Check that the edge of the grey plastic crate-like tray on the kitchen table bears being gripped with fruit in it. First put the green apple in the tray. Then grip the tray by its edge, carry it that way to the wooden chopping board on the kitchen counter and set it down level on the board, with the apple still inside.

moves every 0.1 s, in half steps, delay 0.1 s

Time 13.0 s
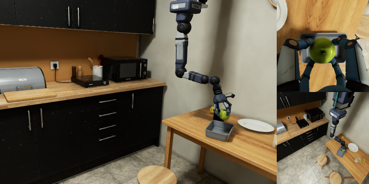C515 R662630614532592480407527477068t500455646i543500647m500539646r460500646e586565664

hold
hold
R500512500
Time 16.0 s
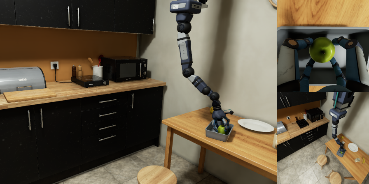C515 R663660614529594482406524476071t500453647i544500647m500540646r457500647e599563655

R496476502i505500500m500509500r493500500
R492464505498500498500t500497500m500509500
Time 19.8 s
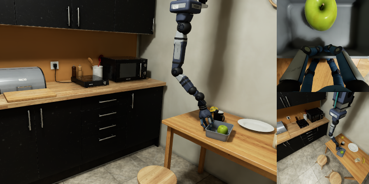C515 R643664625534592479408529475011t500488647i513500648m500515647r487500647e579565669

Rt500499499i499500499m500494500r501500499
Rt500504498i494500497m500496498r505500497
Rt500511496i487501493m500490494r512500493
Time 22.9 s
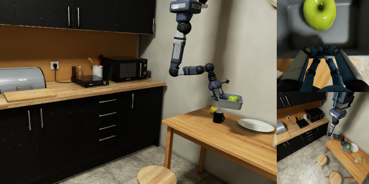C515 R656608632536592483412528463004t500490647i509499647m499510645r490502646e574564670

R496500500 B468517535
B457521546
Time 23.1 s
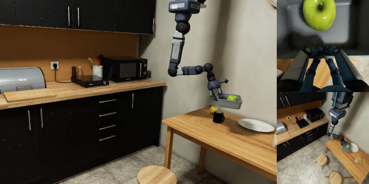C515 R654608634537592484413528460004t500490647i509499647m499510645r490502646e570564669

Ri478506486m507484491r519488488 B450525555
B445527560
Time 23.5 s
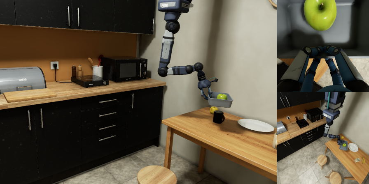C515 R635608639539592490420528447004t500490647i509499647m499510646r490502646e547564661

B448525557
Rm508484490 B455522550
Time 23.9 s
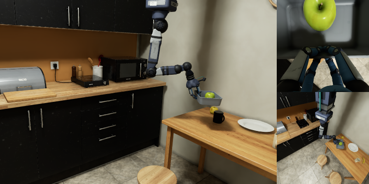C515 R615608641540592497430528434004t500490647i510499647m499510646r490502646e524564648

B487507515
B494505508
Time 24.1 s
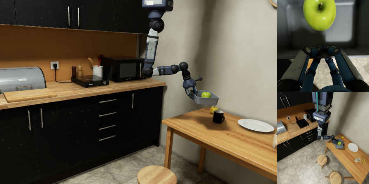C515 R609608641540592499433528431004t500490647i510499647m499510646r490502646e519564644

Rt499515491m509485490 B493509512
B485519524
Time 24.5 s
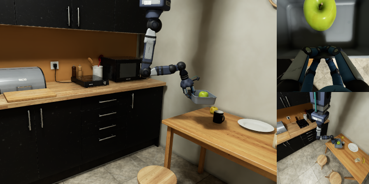C515 R604608643540592500436528428004t500490647i510499647m499510646r490502646e513564642

B463545556
B460548561
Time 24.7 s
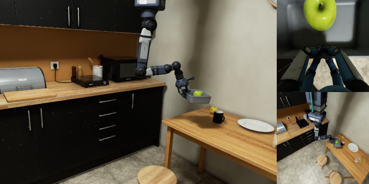C515 R593608647540592503442528424004t500490647i510499647m499510646r490502646e503564639

B459548563
Rt499515491i478507485m510485490 B460547561
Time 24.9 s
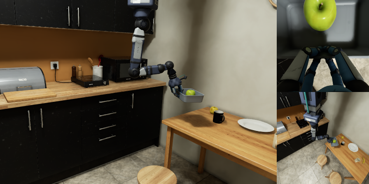C515 R580608649539592507449528419004t500490647i510499647m499510646r490502646e490564634

B463544556
B468538549
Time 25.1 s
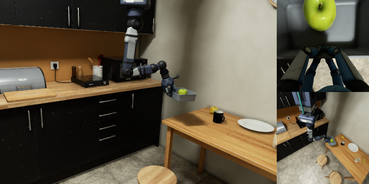C515 R565608651538592510457528414004t500490647i510499647m499510645r490502646e478564627

B475530539
B483521528
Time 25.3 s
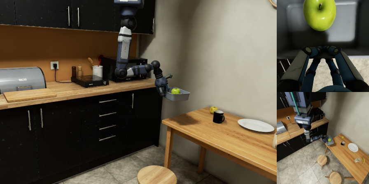C515 R553608651538592513463528411004t500490647i510499647m499510645r490502646e469564621

B492511514
B497506507
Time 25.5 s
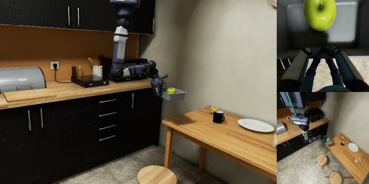C515 R547608651537592515467528410004t500490647i510499647m499510645r490502646e463564617

B497512512
Rt499515491m511485491r518488488 B494525526
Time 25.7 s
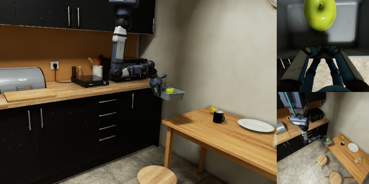C515 R545608651537592516468528409004t500490647i509499647m499510645r490502646e462564616

B490538539
B487549549
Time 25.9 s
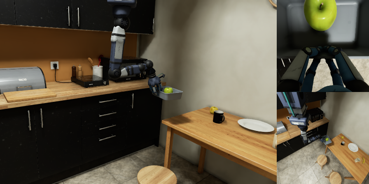C515 R540608653536592517471528408004t500490647i509499647m499510645r490502646e458564615

B484556556
B482560561
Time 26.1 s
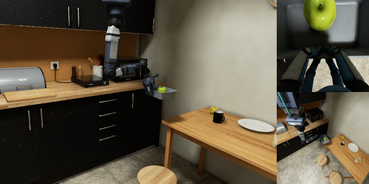C515 R527608656535592519478528407004t500490646i510499647m499510645r490502646e448564612

B482561562
B483559560
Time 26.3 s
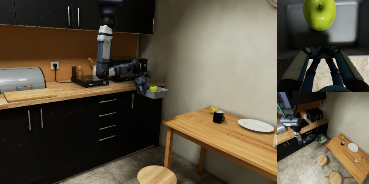C515 R511608657533592522487528405004t500490646i510499647m499510645r490502646e436564606

B484554556
B486546548
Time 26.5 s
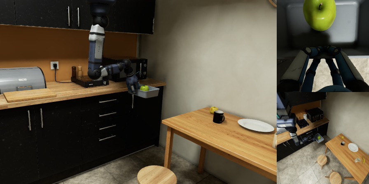C515 R493608658531592525495528404004t500490646i510499647m499510645r490502646e424564600

B490537538
B494525526
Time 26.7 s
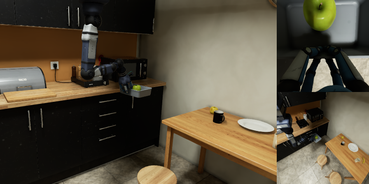C515 R480608656529592527503528404004t500490646i510499647m499510645r490502646e415564594

Rt499515491i477508485 B497512513
B500507507
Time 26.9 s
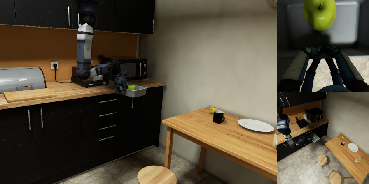C515 R472608655528592529507528404004t500490646i510499647m499510645r490502646e410564590

B503513513
B505527527
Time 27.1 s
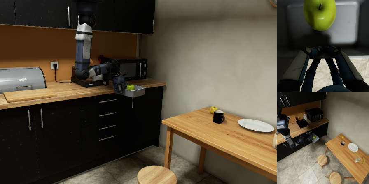C515 R471608656528592529508528404004t500490646i509500647m499510646r490502646e409564589

B506541540
B507551550
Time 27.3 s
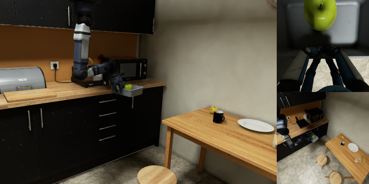C515 R464608657526592530511528405004t500490646i510500647m499510646r490502646e404564588

B508558558
B509563562
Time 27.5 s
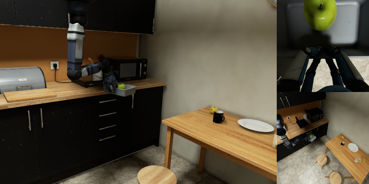C515 R449608658524592532518528406004t500490646i510500647m499510646r490502646e394564585

B509564563
B508561560
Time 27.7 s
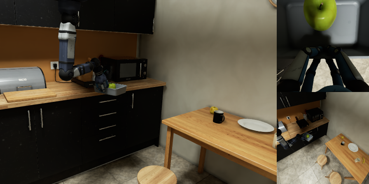C515 R430608657521592534527528408004t500490646i510500647m499510646r490502646e382564580

B507555555
B507547547
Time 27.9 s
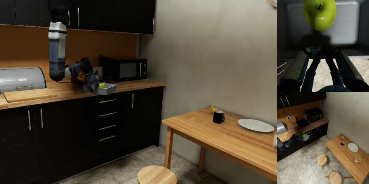C515 R410608655518592536535528411004t500490646i510500647m499510646r490502646e371564574

B506537537
B504524525
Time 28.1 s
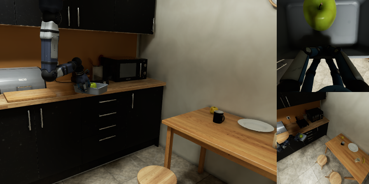C515 R396608652515592537542528414004t500490646i510500647m499510646r490502646e362564568

B501511512
hold
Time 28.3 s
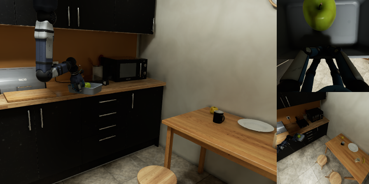C515 R387608650513592537545528415004t500490646i510500647m499510646r490502646e357564565

hold
hold
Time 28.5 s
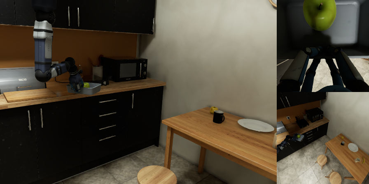C515 R387608649513592538546528416004t500490646i510500647m499510646r490502646e357564564

hold
hold
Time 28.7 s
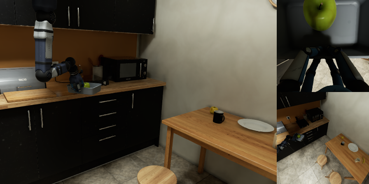C515 R387608650513592538546528416004t500490646i510500647m499510646r490502646e357564564

R490498503502496500500
R477498506502492500500
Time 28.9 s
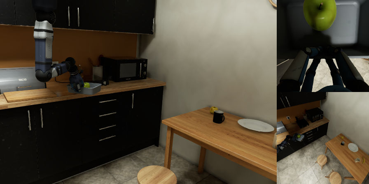C515 R387608650513592538546528416004t500490646i510500647m499510646r490502646e357564564

R463498511502486500500
R451498514502480500500t499515491i477509484
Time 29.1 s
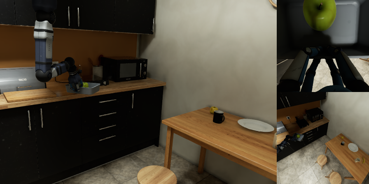C515 R384608651512592538549528418004t500490646i510500647m499510646r490502646e358564564

R435498514502474500500
R421498513500470500500
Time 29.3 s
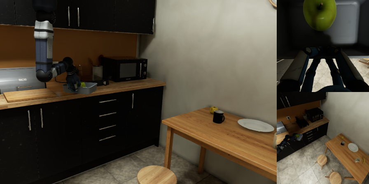C515 R378608652508592539556528422004t500490646i510500647m499510646r490502646e358564564

R409498508500468500500
R401498506502466500500
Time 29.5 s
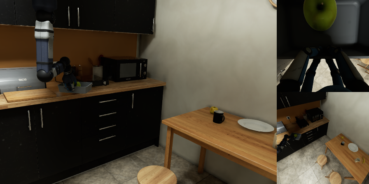C515 R369608654504592539564527429004t500490646i510500647m499510646r490502646e359564564

R398498497502464500500
R398498493500464500500
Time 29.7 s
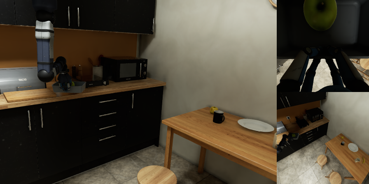C515 R359608654499592539573527437004t500490646i510500647m499510646r490502646e361564564

R397498485500464502500
R397498479500464502500
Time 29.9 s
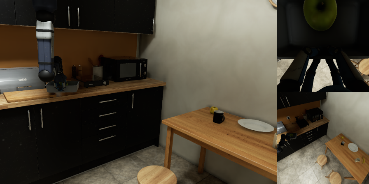C515 R348608653495592538581526447004t500490646i510500647m499510646r490502646e362564564

R400498471500464500500
R402498468500464500500
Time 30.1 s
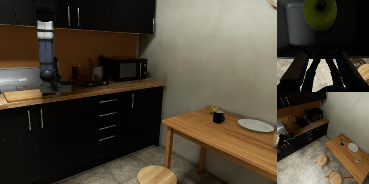C515 R338608650490593536587526458004t500490646i510500647m499510646r490502646e363564565

R403498464500464502500
R403500464500464502500
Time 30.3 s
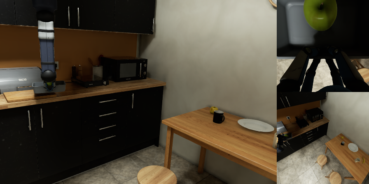C515 R328608647486593534592525470004t500490646i510500647m499510646r490502646e364564566

R400500475500466502500
R396502495500472502500
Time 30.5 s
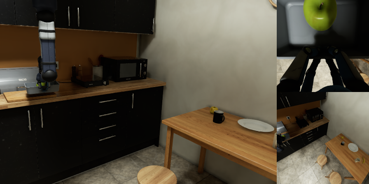C515 R318608644481593531595525482004t500490646i510500647m499510646r490502646e364565568

R403502526500482502500
R419502551502490502500
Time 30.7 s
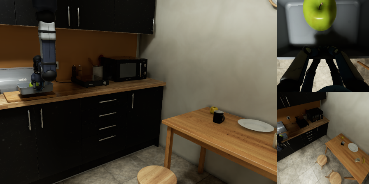C515 R307609644479593529596525491004t500490646i510500647m499510646r490502646e362565573

R435506559502496502500
R450510550
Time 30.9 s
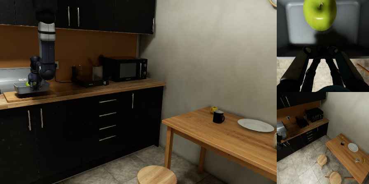C515 R299609651478593528597525494004t500490646i510500647m499510646r490502646e356565580

R467518535
R482524521502500500500
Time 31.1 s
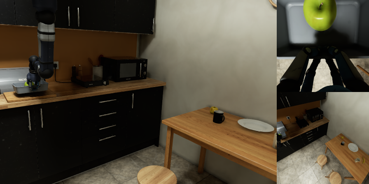C515 R295611656478593528597525494004t500490646i510500647m499510646r490502646e351563586

R493526507
R498520504
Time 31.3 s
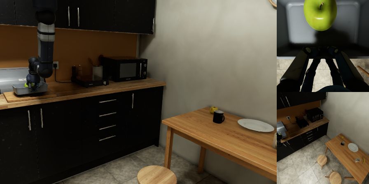C515 R293614657478594527597525494004t500490646i510500647m499510646r490502646e349563588

R500510502
hold
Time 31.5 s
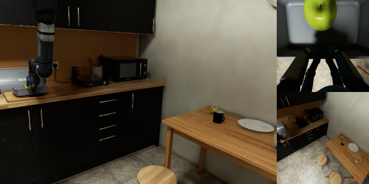C515 R293616657478594528597524494004t500490646i510500647m499510646r490502646e349563588

hold
hold
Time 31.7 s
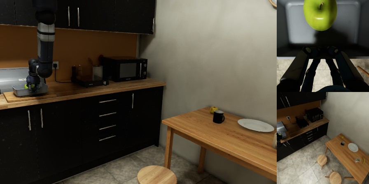C515 R293616658478594528597524494004t500490646i510500647m499510646r490502646e349563588

hold
R500500500502500502500
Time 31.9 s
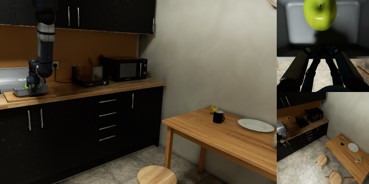C515 R293616658478594528597524494004t500490646i510500647m499510646r490502646e349563588

R500504500
R500508500
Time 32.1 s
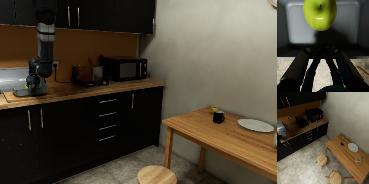C515 R293617658478593528597525494004t500490646i510500647m499510646r490502646e349563588

R498510500500500502500
R500510500
